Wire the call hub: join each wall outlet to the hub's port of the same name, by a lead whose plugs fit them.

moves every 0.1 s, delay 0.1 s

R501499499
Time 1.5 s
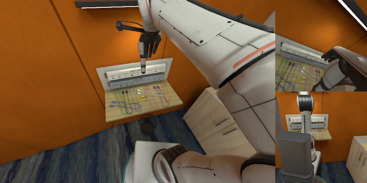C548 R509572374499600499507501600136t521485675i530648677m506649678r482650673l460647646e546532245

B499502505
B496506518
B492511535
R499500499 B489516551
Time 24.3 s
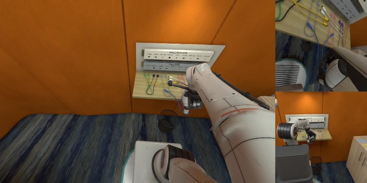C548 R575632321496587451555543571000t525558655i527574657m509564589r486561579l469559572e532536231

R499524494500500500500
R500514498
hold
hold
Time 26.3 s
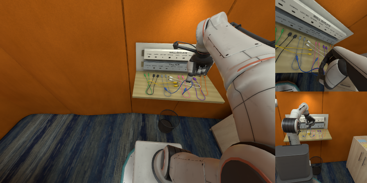C548 R578592359498597477556520580000t525558655i527574657m509564589r486561579l469559572e537532243

R503465535511501499500
R502463532511500500500
R502460526510500500500
R502460519508500499500
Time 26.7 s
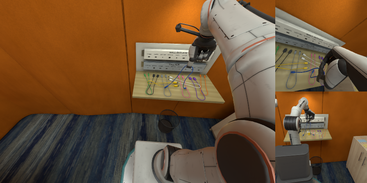C548 R579577374499600492557507582000t525558655i527574657m509564589r486561579l469559572e539531250

R502466514506500499500
R501474510504500500500
R501486505
hold
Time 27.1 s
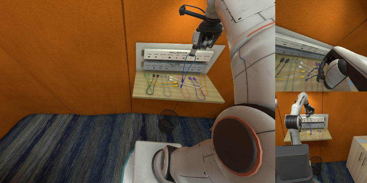C548 R580563381500600499557501582000t525558655i527574657m509564589r486561579l469559572e540531255

R500500499501500500500
hold
hold
hold
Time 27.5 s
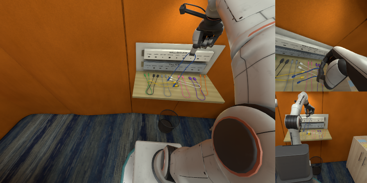C548 R580563381500600500557500582000t525558655i527574657m509564589r486561579l469559572e540531255

hold
hold
hold
hold
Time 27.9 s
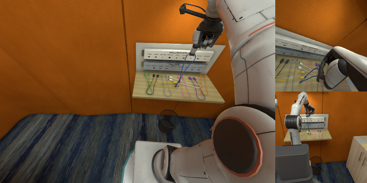C548 R580563381500600500557500582000t525558655i527574657m509564589r486561579l469559572e540531255

hold
hold
hold
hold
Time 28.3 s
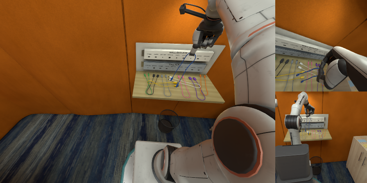C548 R580563381500600500557500582000t525558655i527574657m509564589r486561579l469559572e540531255

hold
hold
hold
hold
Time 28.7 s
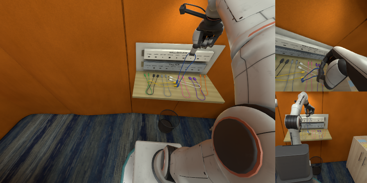C548 R580563381500600500557500582000t525558655i527574657m509564589r486561579l469559572e540531255

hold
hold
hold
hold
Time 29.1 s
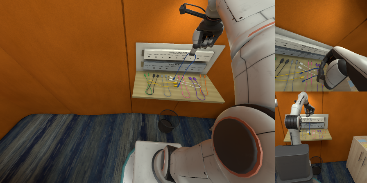C548 R580563381500600500557500582000t525558655i527574657m509564589r486561579l469559572e540531255

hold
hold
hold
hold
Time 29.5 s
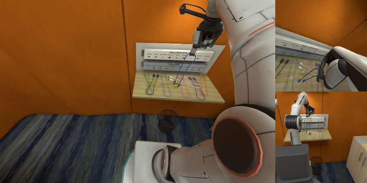C548 R580563381500600500557500582000t525558655i527574657m509564589r486561579l469559572e540531255

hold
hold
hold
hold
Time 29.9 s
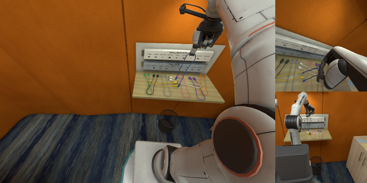C548 R580563381500600500557500582000t525558655i527574657m509564589r486561579l469559572e540531255

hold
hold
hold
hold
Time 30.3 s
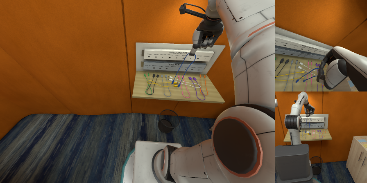C548 R580563381500600500557500582000t525558655i527574657m509564589r486561579l469559572e540531255

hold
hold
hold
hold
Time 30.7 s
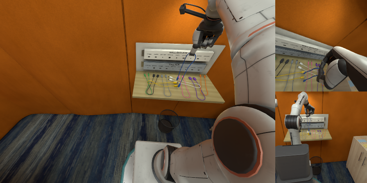C548 R580563381500600500557500582000t525558655i527574657m509564589r486561579l469559572e540531255

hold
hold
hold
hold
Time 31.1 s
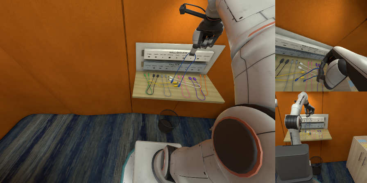C548 R580563381500600500557500582000t525558655i527574657m509564589r486561579l469559572e540531255

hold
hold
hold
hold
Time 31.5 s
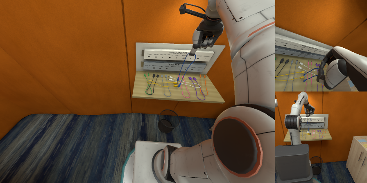C548 R580563381500600500557500582000t525558655i527574657m509564589r486561579l469559572e540531255

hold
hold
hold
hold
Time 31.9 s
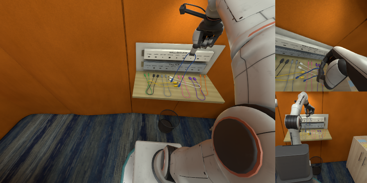C548 R580563381500600500557500582000t525558655i527574657m509564589r486561579l469559572e540531255

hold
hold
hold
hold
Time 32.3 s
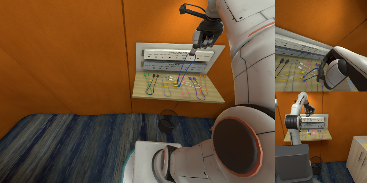C548 R580563381500600500557500582000t525558655i527574657m509564589r486561579l469559572e540531255

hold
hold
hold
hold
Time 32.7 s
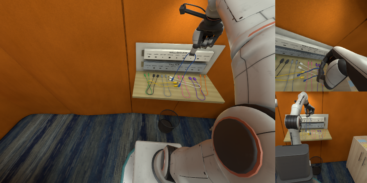C548 R580563381500600500557500582000t525558655i527574657m509564589r486561579l469559572e540531255

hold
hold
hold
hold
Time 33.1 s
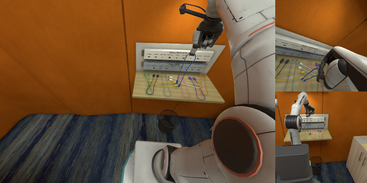C548 R580563381500600500557500582000t525558655i527574657m509564589r486561579l469559572e540531255

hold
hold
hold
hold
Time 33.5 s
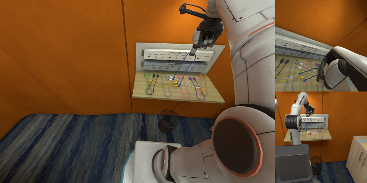C548 R580563381500600500557500582000t525558655i527574657m509564589r486561579l469559572e540531255

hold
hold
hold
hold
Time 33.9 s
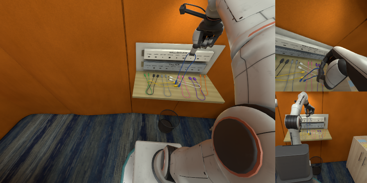C548 R580563381500600500557500582000t525558655i527574657m509564589r486561579l469559572e540531255

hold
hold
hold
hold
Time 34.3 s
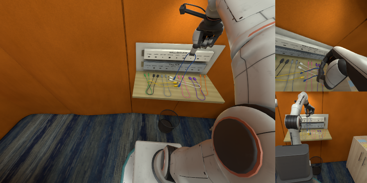C548 R580563381500600500557500582000t525558655i527574657m509564589r486561579l469559572e540531255

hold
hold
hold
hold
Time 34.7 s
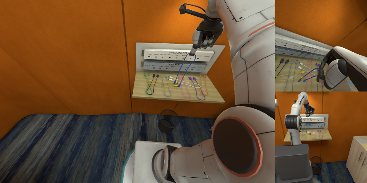C548 R580563381500600500557500582000t525558655i527574657m509564589r486561579l469559572e540531255

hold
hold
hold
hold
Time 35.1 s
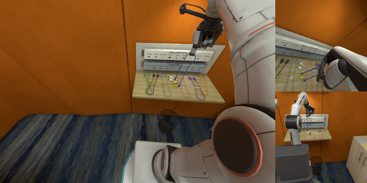C548 R580563381500600500557500582000t525558655i527574657m509564589r486561579l469559572e540531255

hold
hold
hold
R499503499500494500500
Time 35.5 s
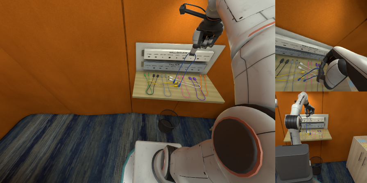C548 R580563381500600500557500582000t525558655i527574657m509564589r486561579l469559572e540531255

R497507498500488500500
R497508497500486500500
R498508496500487501500
R498510496499487501500
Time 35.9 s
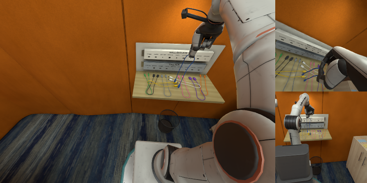C548 R579566380500600500542500591000t525558655i527574657m509564589r486561579l469559572e539531253

R498510496499487501500
R496510494498488501500
R496511492498491501500
R496511492497493501500
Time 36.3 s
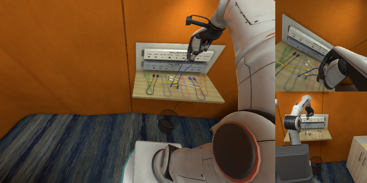C548 R577571378499600497524503597000t525558655i527574657m509564589r486561579l469559572e539531252

R497512491496495501500
R499513490494498501500
R500513488493500500500
R500514485493502500500
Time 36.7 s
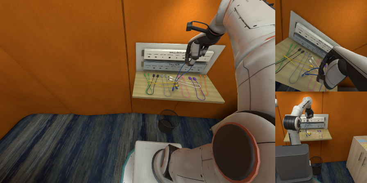C548 R576577374499600490518510598000t525558655i527574657m509564589r486561579l469559572e538531252

R500516482493504500500
R500518478492506500500
R500522475491508499500
R500526471490509498500
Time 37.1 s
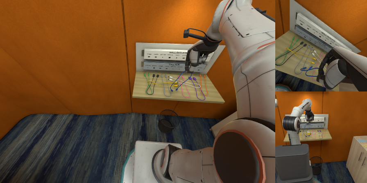C548 R576584364497598479525521595000t525558655i527574657m509564589r486561579l469559572e538531250

R500529468490508498500
R499532465490508498500
R498533464490508497500
R498535464491508497500
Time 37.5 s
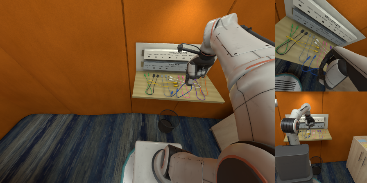C548 R576596351496595468536531588000t525558655i527574657m509564589r486561579l469559572e536532243

R498537465492509497500
R497538466492508496500
R497538467492507496500
R498538470494506497500
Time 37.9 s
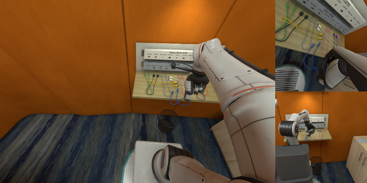C548 R574614333496590456550540577000t525558655i527574657m509564589r486561579l469559572e534534236

R498538474496504497500
R498537478497502498500
R499537482497501500500
R499534487
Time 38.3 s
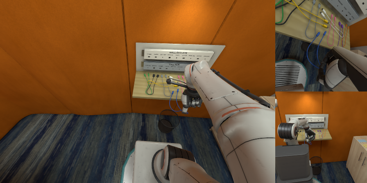C548 R573630322495587451556543571000t525558655i527574657m509564589r486561579l469559572e533536231

R499529492
R500518496
hold
R500500500
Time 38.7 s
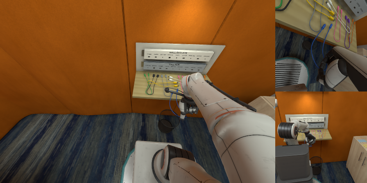C548 R573641319495586450555544570000t525558655i527574657m509564589r486561579l469559572e533535232

R500499500
hold
hold
R503507502
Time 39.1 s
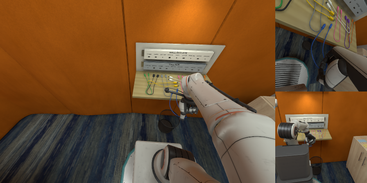C548 R573641319495586450556544571000t525558655i527574657m509564589r486561579l469559572e533536231

R506515505
R507519506
R507518505
R506517504
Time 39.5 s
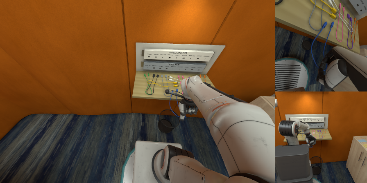C548 R575647321495586449556545570000t525558655i527574657m509564589r486561579l469559572e534534236

R505515504501499499500t500509495
R503508503t500504496i500496496m500499504r500499502l501499502
Rt500494499i499506499m500499508r500499506l501498505
Rt499487501i498513500m500499513r500495510l502496508
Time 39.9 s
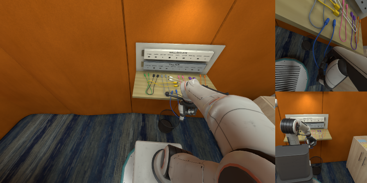C548 R577652322496586450555544571000t525558655i526575656m509563591r486560581l469559574e535533242

Rt499487500i498513500m500499510r500497510l501498509
R500500500t500492500m500500507l500499506
Rt500498499i500502500r500500503
Rm500500502r500500502l500500502
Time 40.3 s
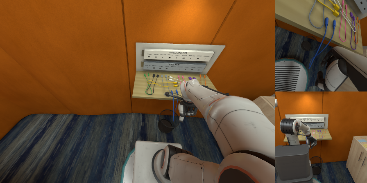C548 R577652322496587450555543571010t524544655i525589656m509562604r486557592l470556583e535533241

Rt500501500
hold
R500499500
R500494500
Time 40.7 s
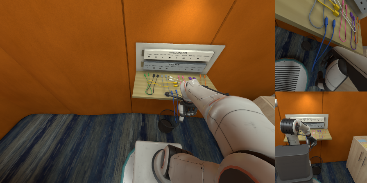C548 R577652322496587450555543571009t524545654i525589656m509562605r486557594l469556585e535533241

R500487500t500502500i500497500
R499480501502499501500t500501500i500499500
R496474502504498501500t500504499i500496499m500500498r500501498l501500498
R494466505505497501500t500499500i500499500m499500500r500501500l501500500
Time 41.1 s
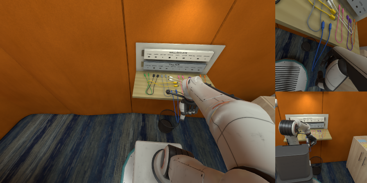C548 R576646323496588452554542573007t524546654i525587656m509562605r486557594l469556585e534534238

R491462509507496502500t500502499i500497499m500500499r500500499l501500499
R488465515510494503500t500500501i500499501m500500502r500500501l500500501
R486474519511493502500t500502500i500498500m500500501l500499500
R489485515508495501500t501505498i501495498m500500497r500500497l500500497
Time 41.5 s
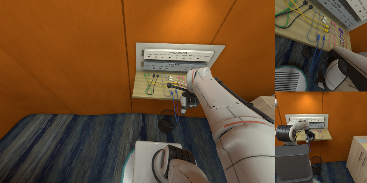C548 R572631329498593464548533582004t524548654i525585657m509561605r486557593l470556584e530537227

R496495507503498501500t500501500i500499500m500501501r500500501l501500500
R500500502t500499501i500501501r500500501l500500501
Rl500500502
hold
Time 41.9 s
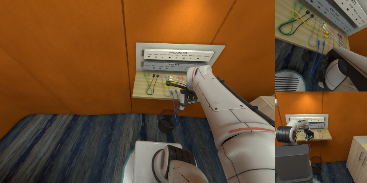C548 R570628332498595468545529585002t525550654i525584657m509562605r486557593l470555584e530538224

hold
R496495511499499501500
R491491523499498502500
R488491530501496502500
R487494531504495502500
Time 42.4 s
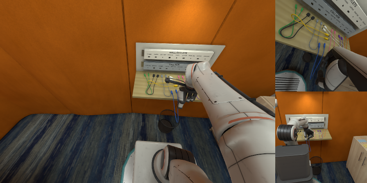C548 R568626337497595468543530585004t525549655i526585657m509562606r486557594l470555585e533536229

R487498527509494502500
R488502522514494502500
R488505519517494502500
R489506519518493502500
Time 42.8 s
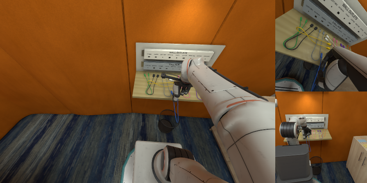C548 R563626349498598478535522591004t525549655i526585657m509562606r486557594l470555585e535535232

R490506518517493502500
R491505516515495502500
R495503509510497501500
R499501502
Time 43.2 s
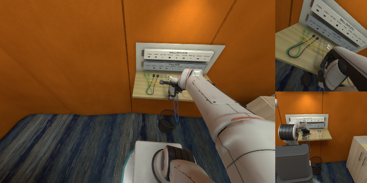C548 R558628358497600500526500597004t525549655i526585657m509562606r486557594l470555585e534537227

R500500500
hold
hold
hold
R501507500500499500500
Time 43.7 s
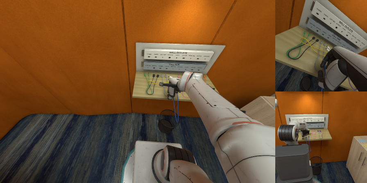C548 R558628359497600504525497597004t525549655i526585657m509562606r486557594l470555585e533537226

R501514501500497500500
R500514501
R500510500
R500508500
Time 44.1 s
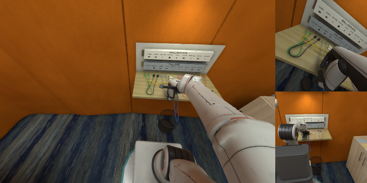C548 R558633360497600504522497597004t525549655i526585657m509562606r486557594l470555585e534536229

R501507500
R501504500
R500503499500499500500
Rt500503500i500498500
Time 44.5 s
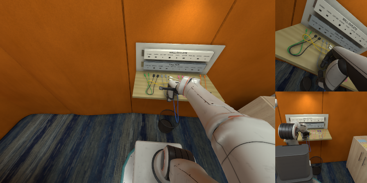C548 R558635360496600504522497597003t525549654i526584656m509562606r486557594l470555585e534536230

Rt500505500i500495500
hold
Rt499503501i500496501
Rt499502501i500496501
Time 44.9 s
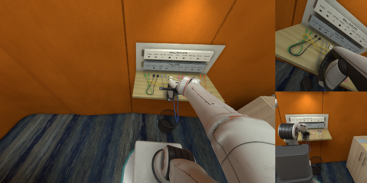C548 R558635360496600504522496598000t525553654i526580656m509562606r486557594l470555585e534536230

Rt500503501i501496501
Rt500504500i500495500
Rt500504500i500496500
Rt500504500i500496500
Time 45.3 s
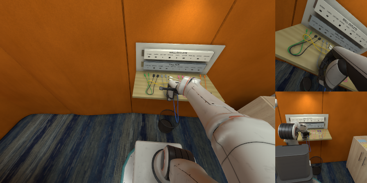C548 R558635360496600504522496598000t524556655i527576656m509562606r486557594l470555585e534536230

Rt500504500i501496500
Rt500501499i500499500
Rt501504497i501496497m500500498r500500499l501500499
Rt501508496i501492496m500499495r500500496l501501496
Rt501510495i502490495
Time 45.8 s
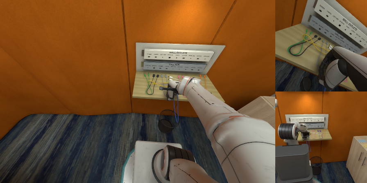C548 R558635360496600504522496598000t525557655i527575656m509562604r486557593l470555584e534536230

Rm500500495r500500496l501501496
Rm500500495r500500496l501501497
Rm500500496r500500496l501501497
Rm500500496r500501496l500501497
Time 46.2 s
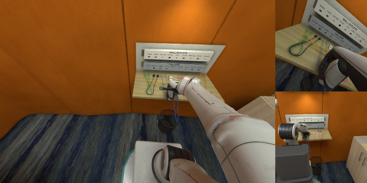C548 R558635360496600504522496598000t525557655i527574656m509562597r486557587l470557579e534536230

Rm500500496r499501496l500500497
Rm500500496r499501496l500501497
Rm500500496r499501496l500501497
Rm500501497
